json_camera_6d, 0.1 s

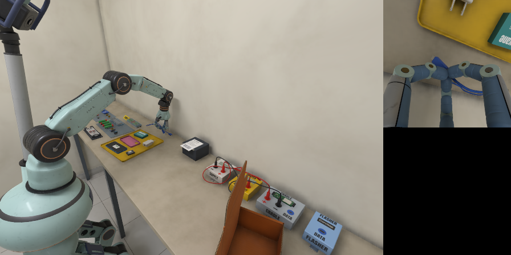R -204 11 1294, -16 86 49, -67 -46 58, 2, tips 0 -7 130, 8 4 133, -9 4 132. Base. Camera 629, 1 -90 -43
{"arm": {"position": [-0.204, 0.011, 1.294], "rotation": [-0.725, 0.238, -0.646, -0.670, -0.458, 0.584], "gripper": 0.002, "thumb": [0.000, -0.007, 0.130], "index": [0.008, 0.004, 0.133], "middle": [-0.009, 0.004, 0.132]}, "base": [0.000, 0.000, 0.000]}

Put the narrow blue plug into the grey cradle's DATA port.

{"arm": {"position": [-0.201, 0.011, 1.293], "rotation": [-0.725, 0.234, -0.648, -0.639, -0.580, 0.505], "gripper": 0.000, "thumb": [0.000, -0.006, 0.129], "index": [0.001, 0.001, 0.128], "middle": [-0.003, 0.002, 0.129]}, "base": [0.000, 0.000, 0.000]}
